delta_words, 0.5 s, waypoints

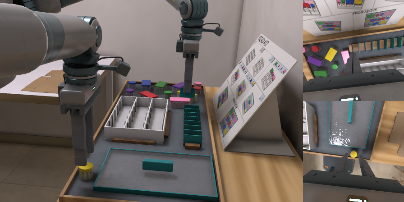R -133 370 645, 0 100 0, -10 0 -99, 45. L 132 347 1052, 0 100 1, -9 1 -100, 1. Camera 1228, 1 35 94, 100 -4 0

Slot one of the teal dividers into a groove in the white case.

R right 0 L left 191 up 4 near 22 tipaway 0 close 1
